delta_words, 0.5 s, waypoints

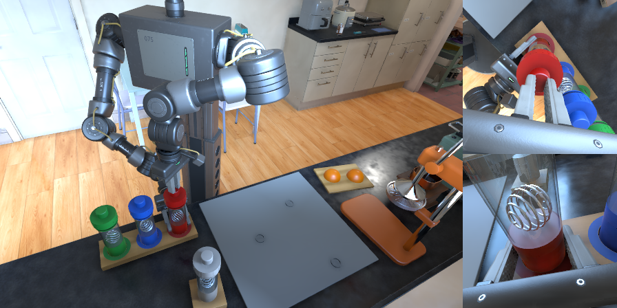R -142 793 545, 40 34 -85, -91 0 -42, 56. L -142 602 546, 0 100 0, -47 0 -88, 13. Base. Camera 835, 3 65 76, 100 -5 0

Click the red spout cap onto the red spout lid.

R left 1 down 1 near 1 close 10 L down 13 tipaway 0 B500500500
